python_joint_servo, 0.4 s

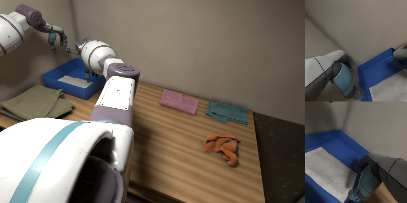R joints 98 -1 -82 42 55 -65 52, 956 141 98, -10 7 -99, 99 -5 -10, 73, tips 21 11 153, 30 105 155, 6 105 155. L joints 90 36 -49 66 50 -65 11, 989 335 261, 18 6 -98, -97 15 -17, 73, tips 22 -11 153, 30 -104 155, 6 -105 155. Torso joints 516. Base. Camera -48 -295 683, 81 2 -58, 9 -99 9
right.servo_j([1.710, -0.026, -1.430, 0.733, 0.968, -1.137, 0.915])
right.gripper.move(0.073)
right.move_thumb(0.021, 0.011, 0.153)
right.move_index(0.030, 0.105, 0.155)
right.move_middle(0.006, 0.105, 0.155)
left.servo_j([1.568, 0.633, -0.859, 1.157, 0.866, -1.134, 0.190])
left.gripper.move(0.073)
left.move_thumb(0.022, -0.011, 0.153)
left.move_index(0.030, -0.104, 0.155)
left.move_middle(0.006, -0.105, 0.155)
torso.move(0.516)
base.move(0.000, 0.000, 0.000)

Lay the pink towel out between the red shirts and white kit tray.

right.servo_j([1.738, 0.103, -1.441, 1.011, 0.846, -1.153, 1.087])
right.move_thumb(0.021, 0.012, 0.153)
left.servo_j([1.569, 0.633, -0.858, 1.156, 0.867, -1.134, 0.189])
